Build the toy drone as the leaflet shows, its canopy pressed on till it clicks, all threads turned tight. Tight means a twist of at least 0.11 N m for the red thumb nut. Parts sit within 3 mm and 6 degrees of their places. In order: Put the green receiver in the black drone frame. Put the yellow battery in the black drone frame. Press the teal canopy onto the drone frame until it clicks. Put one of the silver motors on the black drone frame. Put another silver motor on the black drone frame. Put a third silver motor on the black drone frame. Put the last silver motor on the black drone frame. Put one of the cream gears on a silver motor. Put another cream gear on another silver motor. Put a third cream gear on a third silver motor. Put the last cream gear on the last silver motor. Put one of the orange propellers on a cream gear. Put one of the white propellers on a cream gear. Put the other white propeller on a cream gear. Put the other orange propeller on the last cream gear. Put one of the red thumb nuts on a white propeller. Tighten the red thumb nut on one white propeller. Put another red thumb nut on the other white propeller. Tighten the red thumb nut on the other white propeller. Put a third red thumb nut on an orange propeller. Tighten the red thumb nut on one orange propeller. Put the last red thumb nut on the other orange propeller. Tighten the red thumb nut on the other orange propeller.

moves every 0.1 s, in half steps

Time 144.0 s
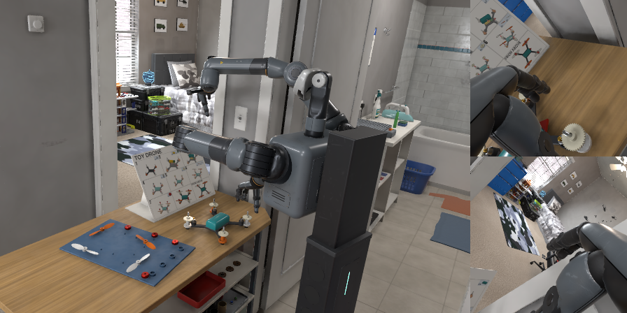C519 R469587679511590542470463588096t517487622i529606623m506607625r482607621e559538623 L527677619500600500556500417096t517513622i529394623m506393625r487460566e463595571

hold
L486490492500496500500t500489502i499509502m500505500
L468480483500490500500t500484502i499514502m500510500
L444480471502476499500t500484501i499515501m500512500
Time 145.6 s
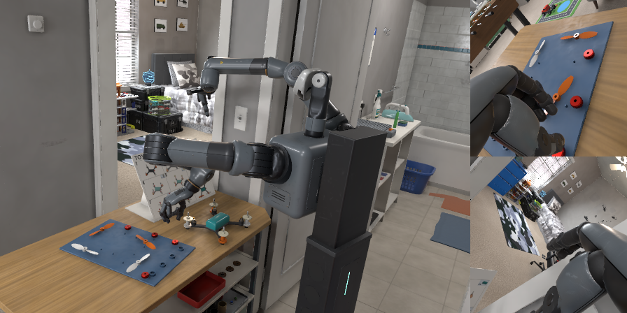C519 R469587679511590542470463588096t517487622i529606623m506607625r482607621e559538623 L451681580500600500589500546025t517474623i525433624m506431624r487460566e449589521

L393534447500444500500t500501500r500500501
L409540453500454500500
L428544460500466500500
L455542477501482502500
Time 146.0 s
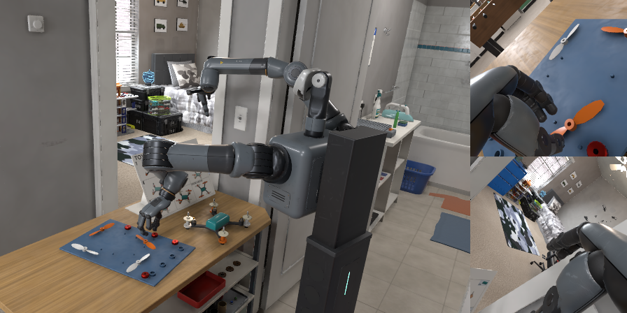C519 R469587679511590542470463588096t517487622i529606623m506607625r482607621e559538623 L432690571501600500570500572026t517474623i525432625m506432625r487460567e449593517

L480538491
L494522499
L500506500
hold
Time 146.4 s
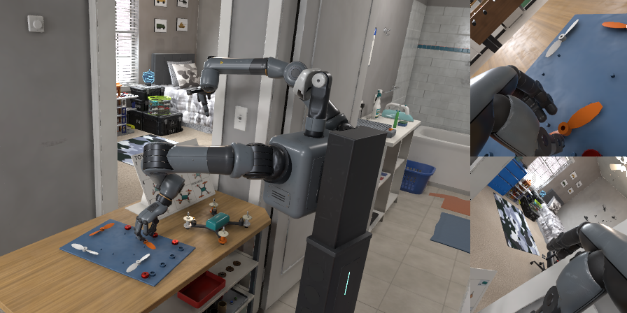C519 R469587679511590542470463588096t517487622i529606623m506607625r482607621e559538623 L431694571500600500569500572026t517474623i525432625m506432625r487460567e449595517

hold
L498506504
L496514505500498500500
L496518505
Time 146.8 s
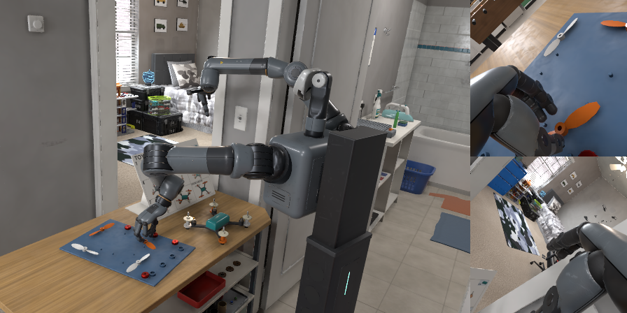C519 R469587679511590542470463588096t517487622i529606623m506607625r482607621e559538623 L430696571500600500569500573026t517474623i525432625m506432625r487460567e449596518

L498518504
L498516501
L500514500
L500510500
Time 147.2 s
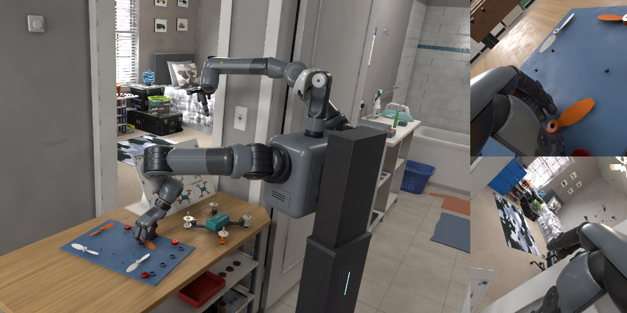C519 R469587679511590542470463588096t517487622i529606623m506607625r482607621e559538623 L430700571500600500569500573026t517474623i525432625m506432625r487460567e449599520

L500506500
L500504500
hold
hold
L500502500t500498500i500502500m500503500
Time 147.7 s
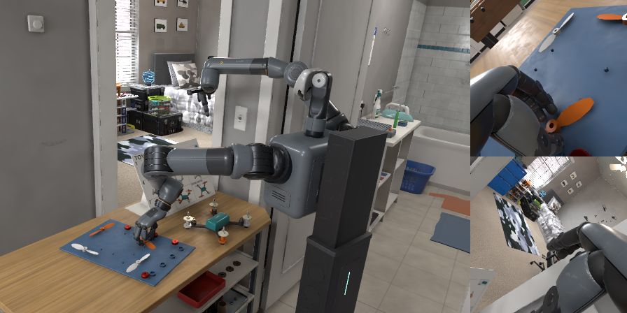C519 R469587679511590542470463588096t517487622i529606623m506607625r482607621e559538623 L430700571500600500569500573026t517474623i525432625m506432625r487460567e449599520

Lt500496500i500504500m500505500
Li500504500m500505500
Lt500496500i500505500m500505500
Lt500496500i500505500m500505500
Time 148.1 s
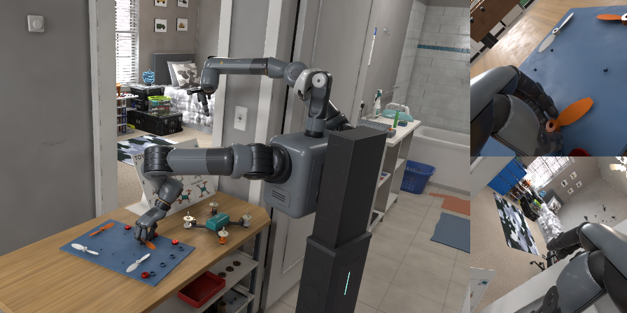C519 R469587679511590542470463588096t517487622i529606623m506607625r482607621e559538623 L430700572500600500569500573018t516472624i525437625m506438625r487460567e449599520

Lt500496500i500505500m500505500
Lt500495500i500505500m500505500
Lt500495500i500505500m500505500
L501502497t500499500i500505500m500506500
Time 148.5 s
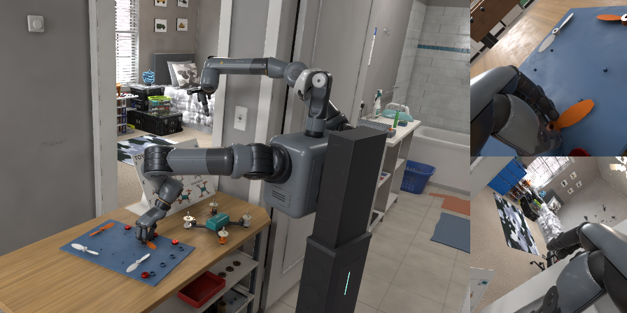C519 R469587679511590542470463588096t517487622i529606623m506607625r482607621e559538623 L430700572500600501569500573011t516470624i524442625m506443625r487460567e449599520

L501500497t501496499i500501499m500502499
L502486499t501491498i500502499m500502498r500500498
L504466502t501486496i500503498m500503497r500500497
L516446518500506500500i500505498
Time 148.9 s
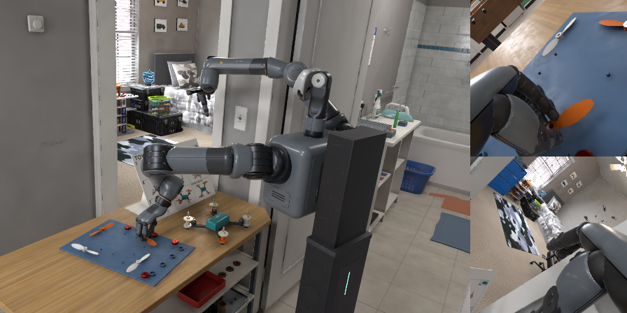C519 R469587679511590542470463588096t517487622i529606623m506607625r482607621e559538623 L430695572500600500569500572009t517468624i525442625m506443625r487460565e449597519

L532438536500514500500i499507498m500506498r500500497
L551440558498528501500m500507497r500500497
L565446577498540501500r500500497
L574456588500548500500r500500497e499486550
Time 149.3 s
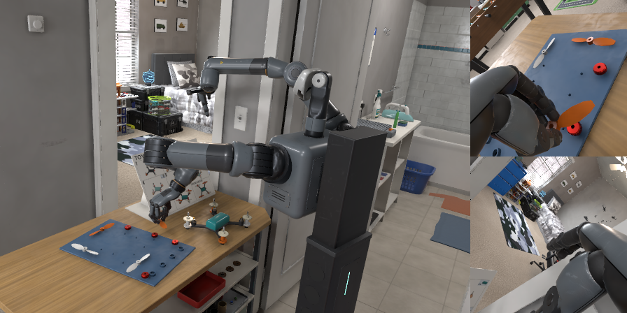C519 R469587679511590542470463588096t517487622i529606623m506607625r482607621e559538623 L442682586500600500585500553008t516468623i524442625m506443625r487460561e448592523

L577464589498550501500e500490557
L578470590498552501500r500500497e502496560
L582474593499554498500e507496567
L582480593500556500500
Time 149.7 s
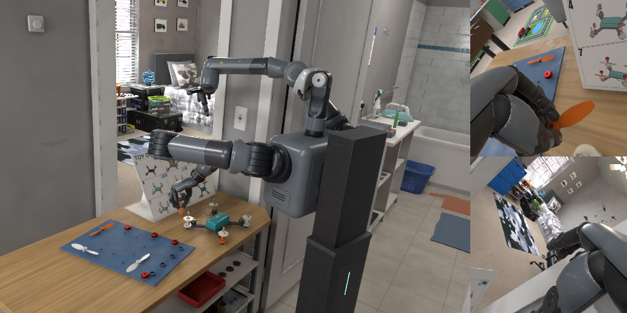C519 R469587679511590542470463588096t517487622i529606623m506607625r482607621e559537623 L460676606500600500599500515008t516468623i524442625m506443625r487460558e449591536

L580484594500556500500r500499499
L580486594500554500500
L581492591500554500500
L579496592500554500500r500499499
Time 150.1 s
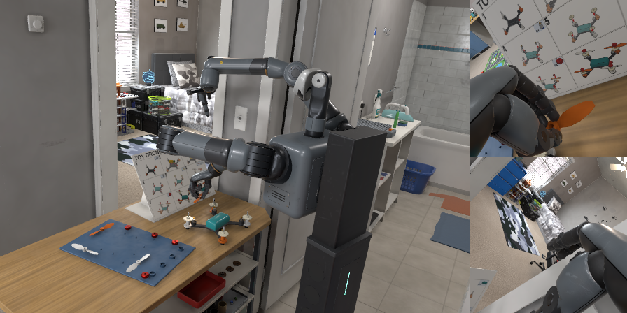C519 R469587679511590542470463588096t517487622i529606623m506607625r482607621e559538623 L477674627500600499596500473008t516468623i524442625m506443625r487459557e453591552

L578500590500552500500
L569510579500544500500
L556518566502532499500
L533528541502518499500
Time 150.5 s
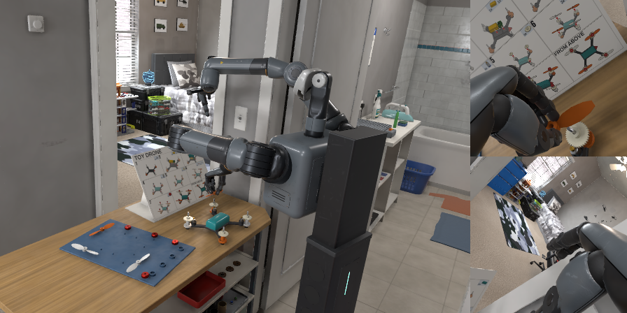C519 R469587679511590542470463588096t517487622i529606623m506607625r482607621e559538623 L491676643500600499584500446008t516468623i524442625m506443625r487458557e459593565

L513532518
L503522505
L500506500502500499500
L499500498
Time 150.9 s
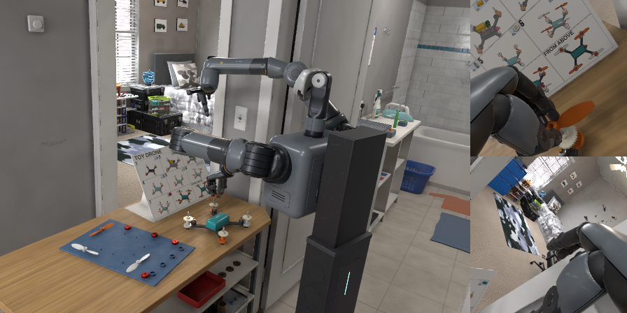C519 R469587679511590542470463588096t517487622i529606623m506607625r482607621e559538623 L492680645500600500583500445008t516468623i524442625m506443625r487458557e461596568

hold
L500502500503500501500
L496504498507500500500
L493508497509500499500
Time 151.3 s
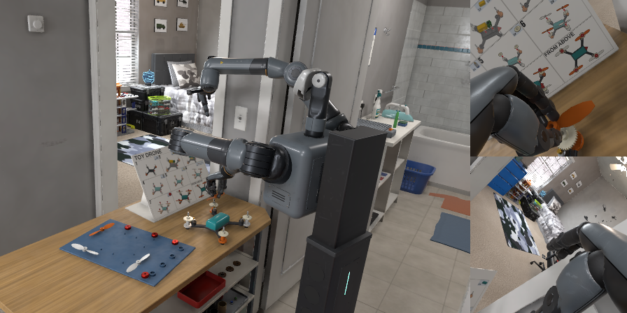C519 R469587679511590542470463588096t517487622i529606623m506607625r482607621e559538623 L492681644500600503583502445008t516468623i524442625m506443625r487458557e460596567

L492510498507500500500
L494510499
L494510499
L494510499
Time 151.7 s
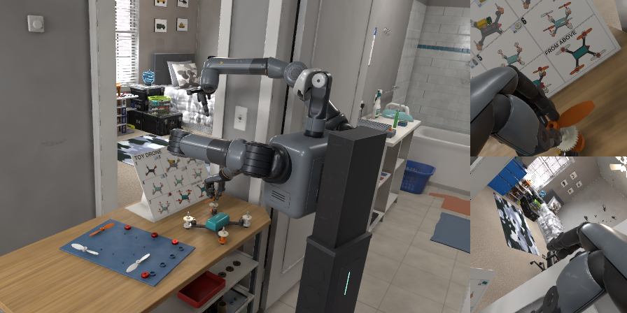C519 R469587679511590542470463588096t517487622i529606623m506607625r482607621e559538623 L490683644500600505583503445008t516468623i524443625m506443625r487458557e460597566

L497510499
L500508500
L500506500
hold
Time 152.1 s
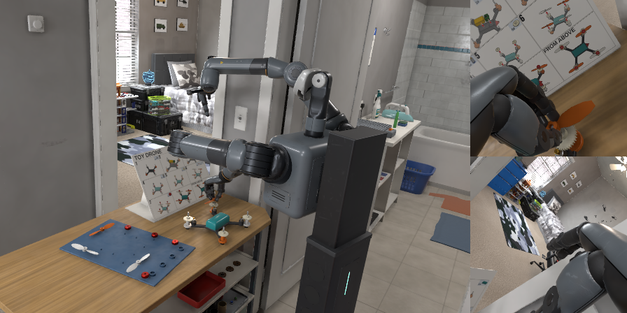C519 R469587679511590542470463588096t517487622i529606623m506607625r482607621e559538623 L490684644500600505583503445008t516468624i524443625m506444625r487458557e460598566

hold
hold
L500504500500492500500
L502510499500484500500
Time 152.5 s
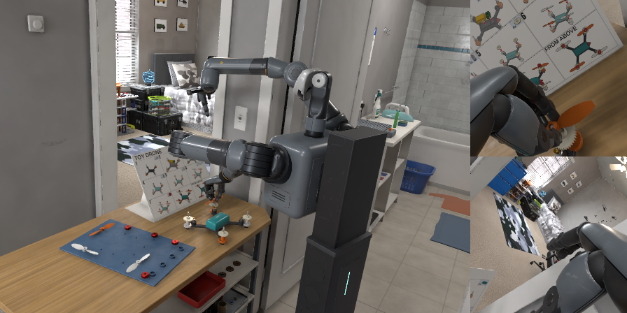C519 R469587679511590542470463588096t517487622i529606623m506607625r482607621e559538623 L490685644500600505586503448008t516468624i524443625m506444625r487458557e460598566

L502512499500488500500
L503512501500494500500
L500508500m500505498r500499500
L500504500
